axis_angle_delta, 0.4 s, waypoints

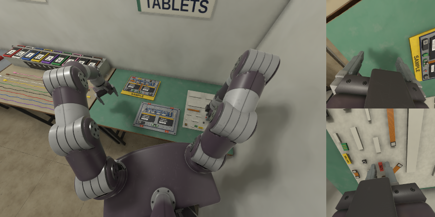R 299 -387 27, -1 0 -100, 90 -43 -1, 27. L 546 242 87, 1 0 -100, 50 -87 1, 94. Base. Camera 10 -15 723, 51 -11 -85, -21 -98 0

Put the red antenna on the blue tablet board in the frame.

right position: -0.1 0.1 -0.2; rotation: -0.59 -0.80 0.07 0.1; gripper: 0.6
left position: 0.0 0.0 0.0
base: 0.0 0.0 0.0
